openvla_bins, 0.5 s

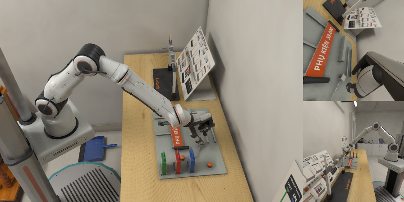R 252 177 1387, 43 77 47, 43 -63 65, 20, tips 22 38 177, 21 95 178, 9 62 105, -14 57 94, -30 55 85. Base. Camera 1168, -3 -73 -68

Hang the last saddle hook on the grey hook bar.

129 150 149 127 128 126 36 128 128 128 128 128 128 128 128 128 128 128 128 128 128 128 128 128 128
